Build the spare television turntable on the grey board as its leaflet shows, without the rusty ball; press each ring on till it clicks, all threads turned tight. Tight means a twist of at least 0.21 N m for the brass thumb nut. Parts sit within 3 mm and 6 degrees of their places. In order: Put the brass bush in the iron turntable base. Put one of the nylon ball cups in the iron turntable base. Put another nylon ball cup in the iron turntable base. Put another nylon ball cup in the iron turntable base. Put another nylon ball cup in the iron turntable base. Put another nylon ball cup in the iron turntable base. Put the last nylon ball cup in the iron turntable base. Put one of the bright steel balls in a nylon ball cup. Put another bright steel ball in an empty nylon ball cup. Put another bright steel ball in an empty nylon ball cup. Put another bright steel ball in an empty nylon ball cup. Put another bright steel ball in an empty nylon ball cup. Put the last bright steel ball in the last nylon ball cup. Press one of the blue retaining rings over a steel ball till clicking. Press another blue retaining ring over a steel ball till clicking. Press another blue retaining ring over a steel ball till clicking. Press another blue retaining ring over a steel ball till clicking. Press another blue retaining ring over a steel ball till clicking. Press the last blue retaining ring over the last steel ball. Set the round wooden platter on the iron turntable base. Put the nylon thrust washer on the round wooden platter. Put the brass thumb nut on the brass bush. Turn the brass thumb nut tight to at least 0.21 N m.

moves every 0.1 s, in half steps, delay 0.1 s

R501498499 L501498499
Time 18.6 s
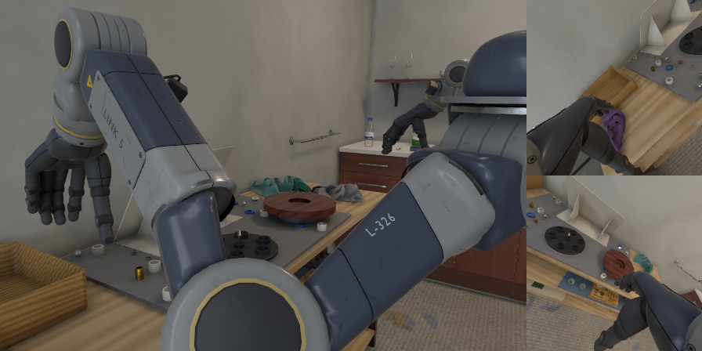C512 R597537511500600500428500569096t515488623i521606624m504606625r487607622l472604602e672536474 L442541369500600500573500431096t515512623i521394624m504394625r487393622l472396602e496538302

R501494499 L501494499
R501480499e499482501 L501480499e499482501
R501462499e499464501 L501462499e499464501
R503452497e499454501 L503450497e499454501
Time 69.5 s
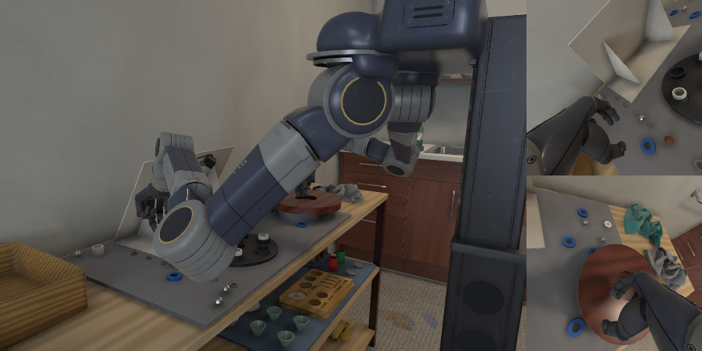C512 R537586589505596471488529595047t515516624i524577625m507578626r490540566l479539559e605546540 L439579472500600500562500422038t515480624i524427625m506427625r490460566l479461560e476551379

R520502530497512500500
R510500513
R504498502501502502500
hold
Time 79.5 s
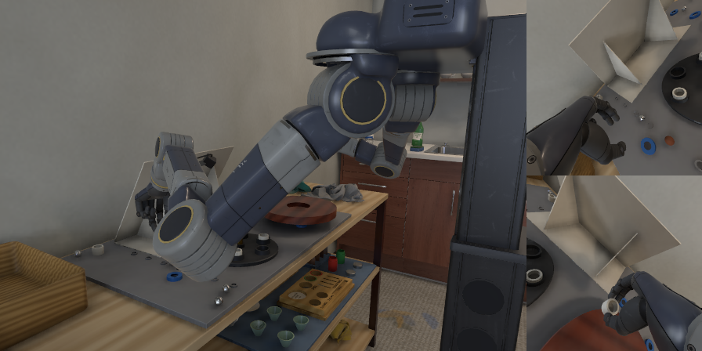C512 R496580569500600500407500537024t515528624i524567625m506567625r490543556l478542551e594548541 L439579472500600500562500422038t515480624i524427625m506427625r490460566l479461560e476551379

R427498392t500510498i499495499m500496499e442508499
R427498392t501511497m500495498e435504496
R427502392i499494498m500494498e431502494
R429508395500500503500e427502489
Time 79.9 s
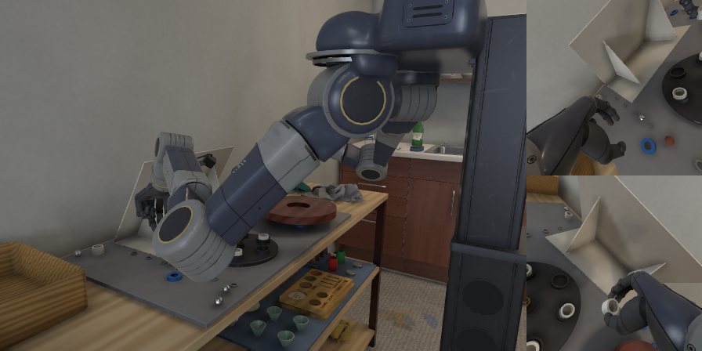C512 R482580548500600500407500537024t515529624i524567626m506568625r490543556l478542551e584549540 L438579472500600500562500422038t515480624i524427625m506427625r490460566l479461560e476551379

R437522405e432506483
R446538418e442510479
R462550439
R476558461
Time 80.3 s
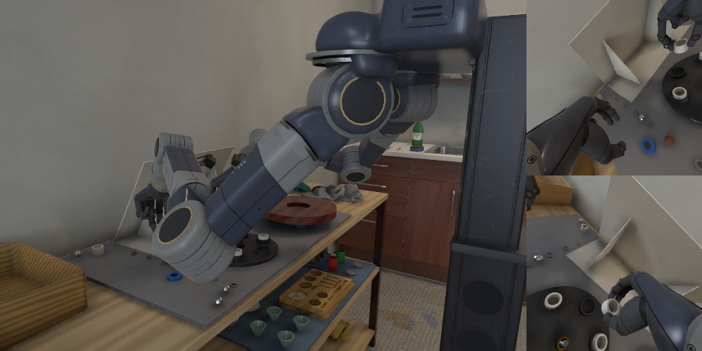C512 R468586529500600500407500537024t515528624i523566625m506567625r490543556l478542551e570550537 L438580472500600500562500422038t515480624i524427625m506427625r490460566l479461560e476551379

R488552481
R498540491
R500522497
R502508499
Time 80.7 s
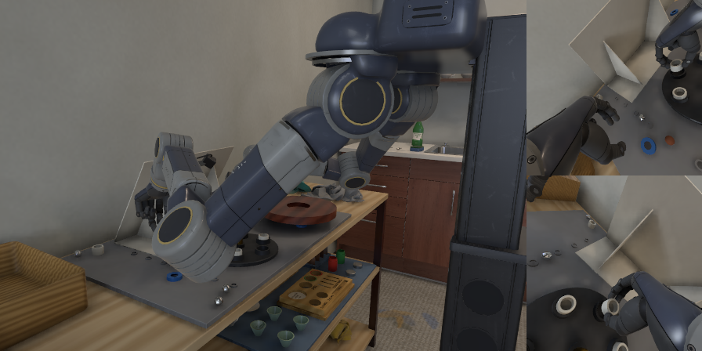C512 R465597525499600500407500537024t515528624i523566625m506567625r490543556l478542551e567555532 L438579472500600500562500422038t515480624i524427625m506427625r490460566l479461560e476551379

hold
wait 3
R503500500
R504500502
hold
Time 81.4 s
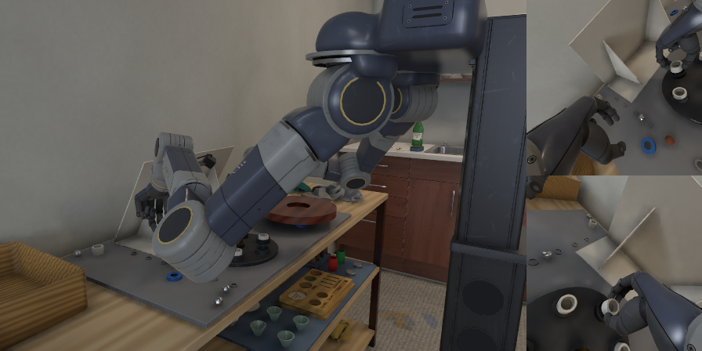C512 R466597525499600500407499537024t515528624i523566625m506567625r490543556l478542551e568555532 L438579472500600500562500422038t515480624i524427625m506427625r490460566l479461560e476551379

hold
hold
R503508498
R505516496
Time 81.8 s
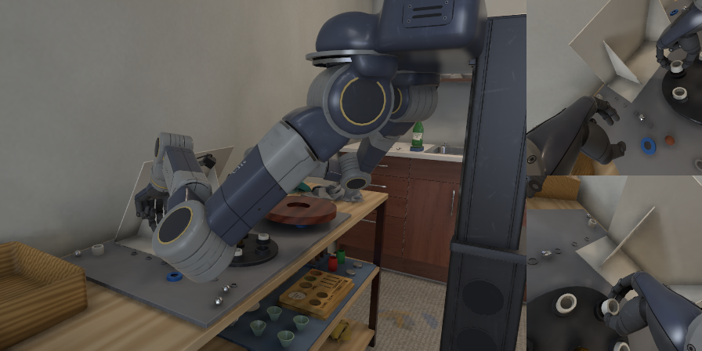C512 R466598525499600500407499537024t515528624i523566625m506567625r490543556l478542551e568555532 L438579472500600500562500422038t515480624i524427625m506427625r490460566l479461560e476551379

R506518498
R504516499
R503510500
hold
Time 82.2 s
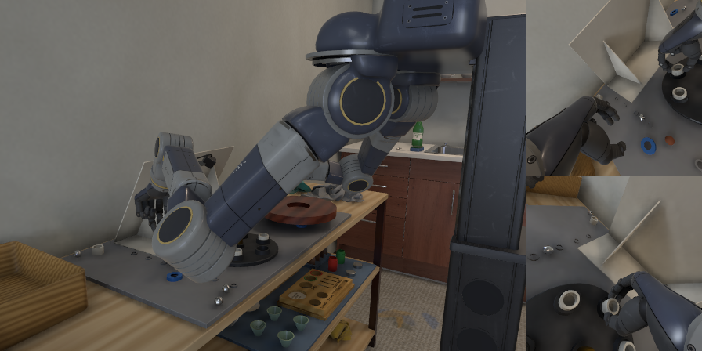C512 R466601525499600500407499537024t515529624i524567625m506568625r490543556l478542551e569556531 L438579472500600500562500422038t515480624i524427625m506427625r490460566l479461560e476551379

hold
hold
Rt500505499i500497499m500497499 L511494492
Rt500499500i500499500m500499500 L520492483
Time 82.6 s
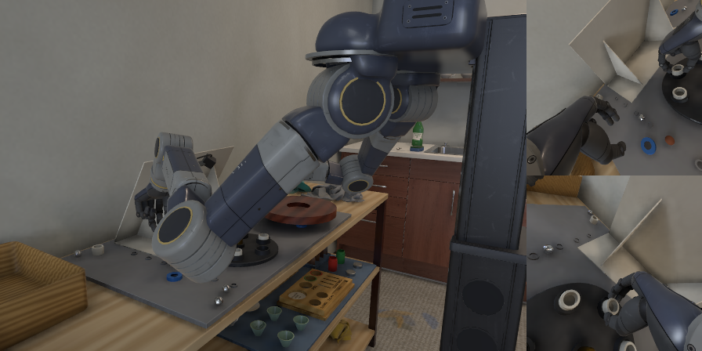C512 R466601525499600500407499537024t515528624i524567625m506567625r490543556l478542551e569556531 L439579472500600500562500422038t515480624i524427625m506427625r490460566l479461560e476551379

R503496498t500499500i500502500m500502500 L521498482
R503492498t500498500i500503500m500503500 L516504488
R502474499t500497500i500504500m500504500e492486513 L509504496
R501450502t500495500i500504500m500504500r500499502l500499501e489478518 L504500499
